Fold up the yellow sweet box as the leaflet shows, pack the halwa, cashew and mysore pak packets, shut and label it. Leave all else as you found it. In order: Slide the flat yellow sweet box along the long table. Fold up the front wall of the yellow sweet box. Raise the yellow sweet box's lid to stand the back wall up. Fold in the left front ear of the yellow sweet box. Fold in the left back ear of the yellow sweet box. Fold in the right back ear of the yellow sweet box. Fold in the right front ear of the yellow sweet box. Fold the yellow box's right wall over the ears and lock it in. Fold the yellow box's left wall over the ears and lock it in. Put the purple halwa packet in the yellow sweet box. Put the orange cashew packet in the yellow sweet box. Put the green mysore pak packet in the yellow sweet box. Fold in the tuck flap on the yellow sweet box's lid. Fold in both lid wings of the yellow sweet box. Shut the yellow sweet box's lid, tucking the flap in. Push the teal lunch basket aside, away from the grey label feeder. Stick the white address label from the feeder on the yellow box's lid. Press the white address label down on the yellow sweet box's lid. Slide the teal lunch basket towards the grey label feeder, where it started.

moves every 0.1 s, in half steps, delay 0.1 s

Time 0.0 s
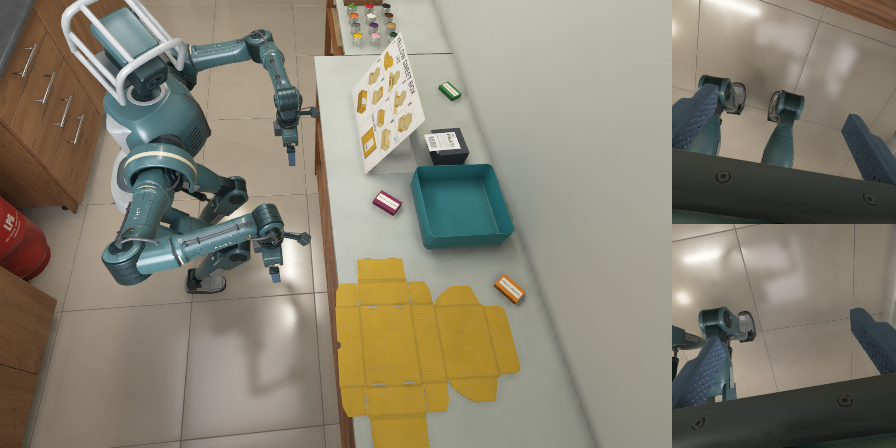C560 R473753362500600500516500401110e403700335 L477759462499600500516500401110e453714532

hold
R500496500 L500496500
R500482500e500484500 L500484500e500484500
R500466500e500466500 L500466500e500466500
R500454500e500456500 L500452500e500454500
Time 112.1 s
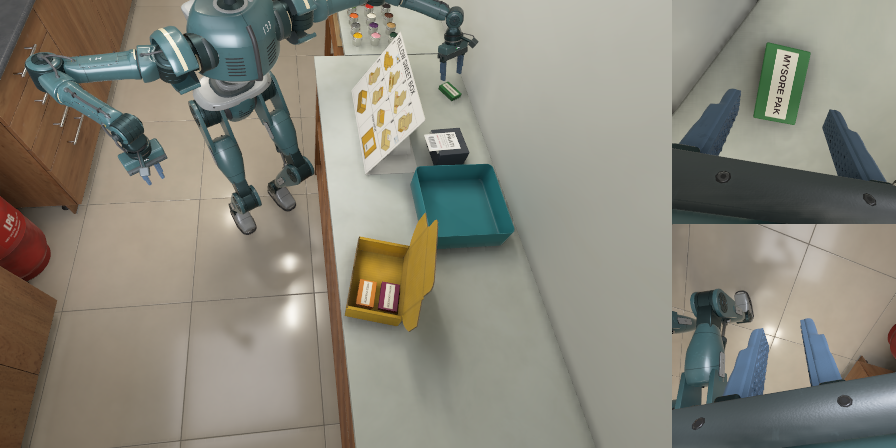C560 R381752425500600500421500439030e319694468 L631768571518594471416500446074e548705605

L509550489
L511558488
L509552486
L508544488
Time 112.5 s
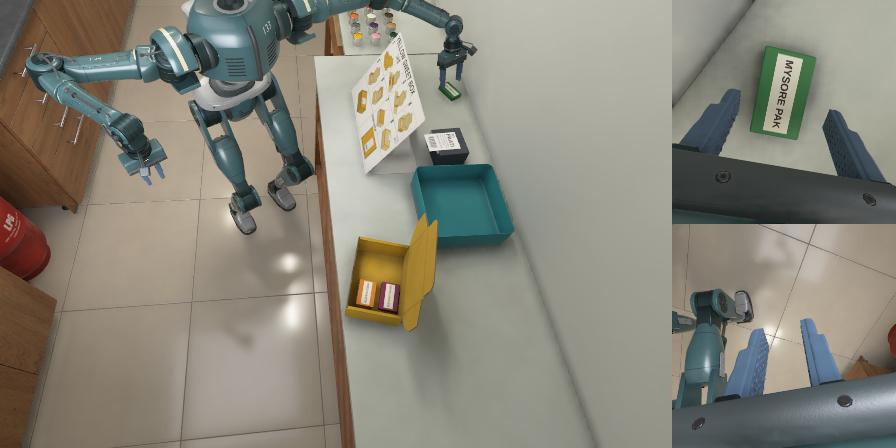C560 R381752425500600500421500439030e319694468 L632778569518594471416500445074e551707599

L506536489
L505520493
L503506497
hold
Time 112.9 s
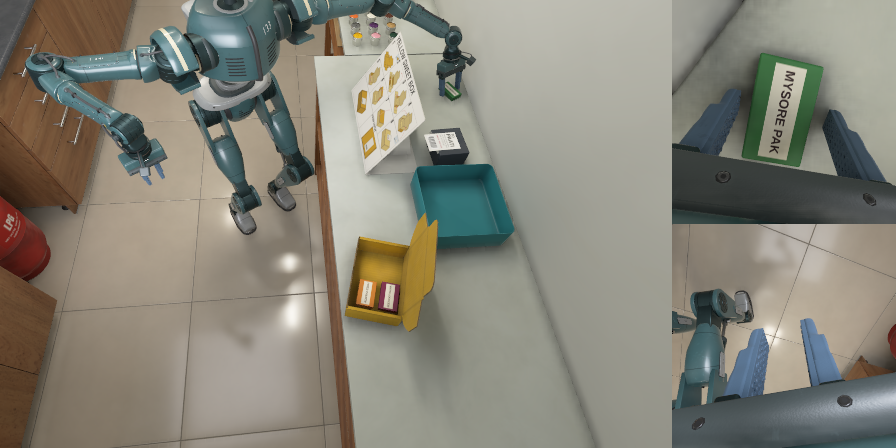C560 R381752425500600500421500439030e319694468 L634784567518594472416500445074e553709596

hold
L500500500500500500472
hold
hold
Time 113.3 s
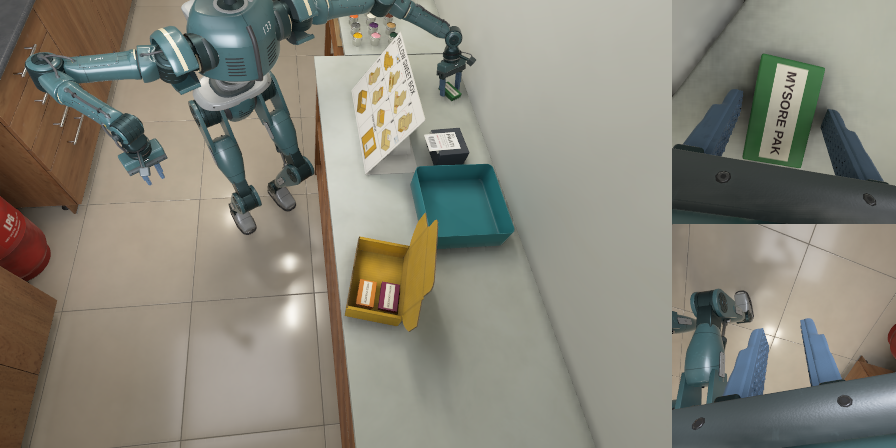C560 R381752425500600500421500439030e319694468 L634784567518594472416500445062e553709596

hold
hold
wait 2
L499500499500500500496
hold
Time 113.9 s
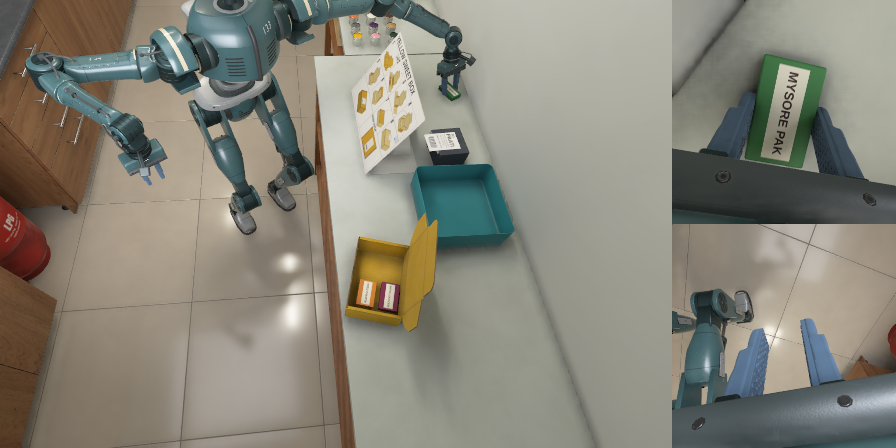C560 R381752425500600500421500439030e319694468 L634784567519594472416500445049e553709596

hold
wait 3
L490460509
L475424517
L453418534
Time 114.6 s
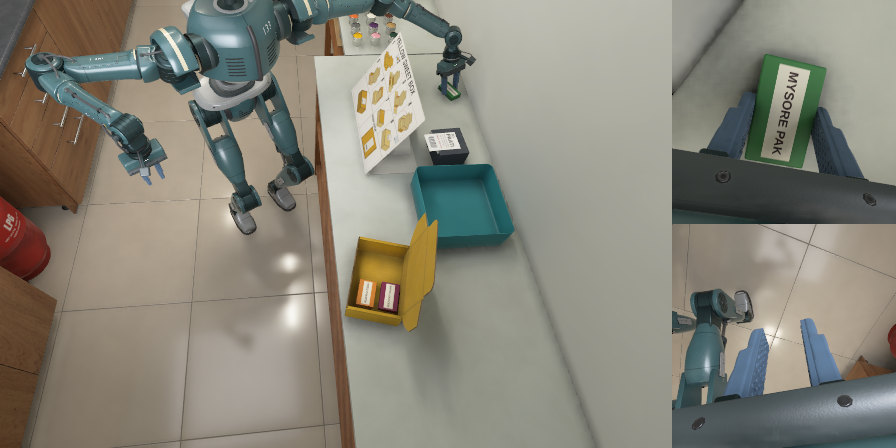C560 R381752425500600500421500439030e319694468 L632779568519594472416500445049e550706603

L435438544
Re500498500 L426452552e429506589
L422456553
L419458553
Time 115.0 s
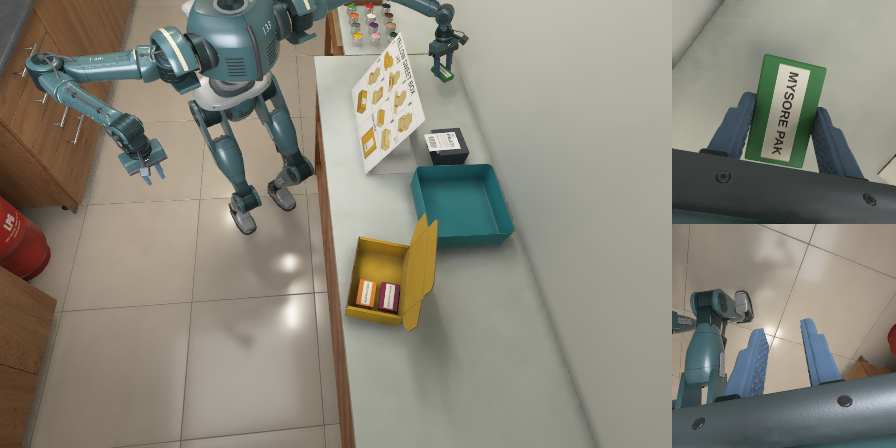C560 R381752425500600500421500439030e319694468 L618765578519594472417500445049e535706621

L419458553
L416460547
L412462543501500501500e418506549
L409462536503500503500e421508541
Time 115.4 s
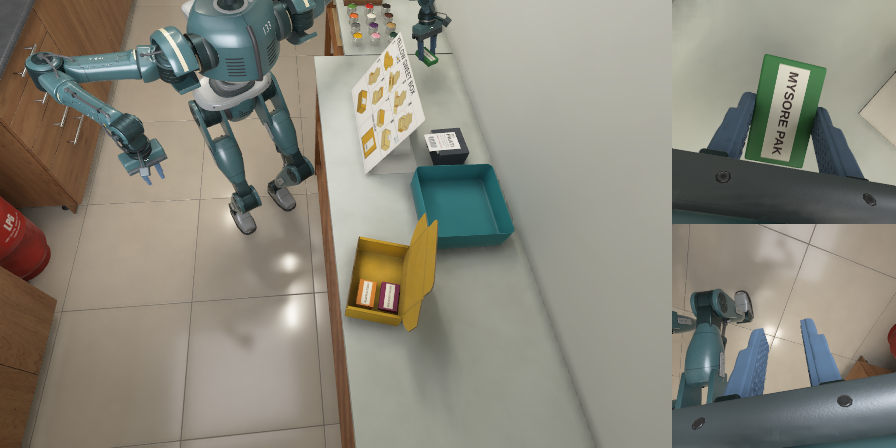C560 R381752425500600500421500439030e319694468 L599755589519594472417501445049e518707633

L405464528
L402466522504500504500
L401466518504500504500
L402464510504502504500
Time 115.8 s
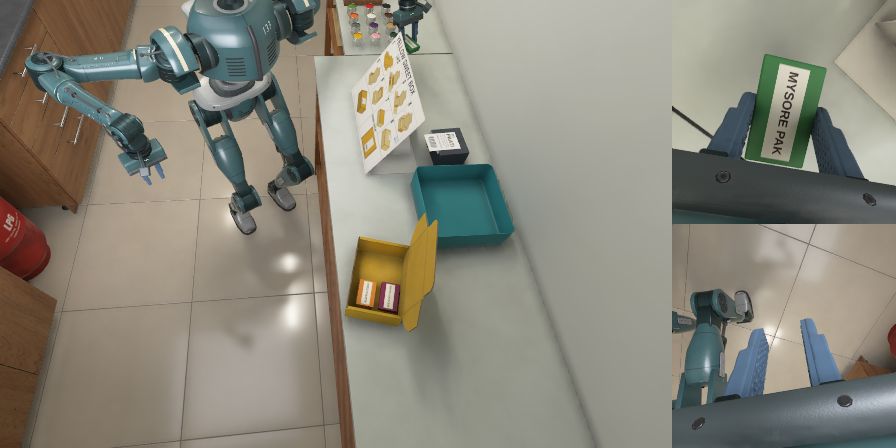C560 R381752425500600500421500439030e319694468 L581749594518595475417501444049e501707640

L401464500502502506500e427498514
L403466484505500506500e439496509
L404466473e443494505
L406466466504502504500e452494503
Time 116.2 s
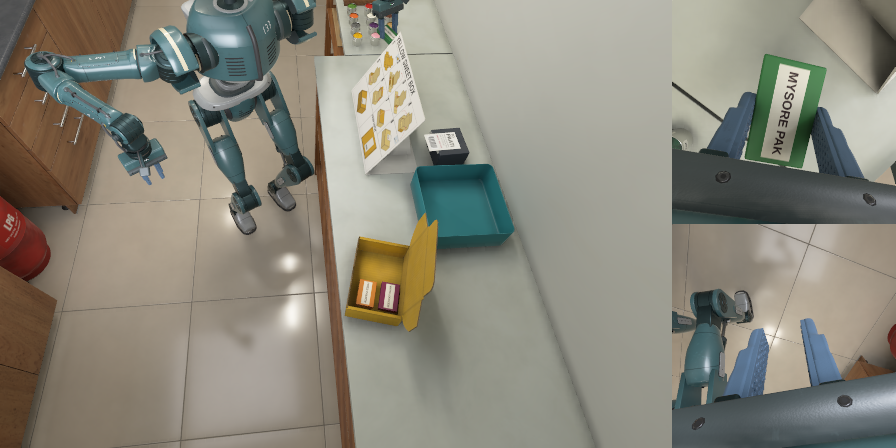C560 R381752425500600500421500439030e319694468 L560741593516596478417501444049e486706642

L413468468502502506500e463502501
L445482480
L479494492
L497500497500500503500
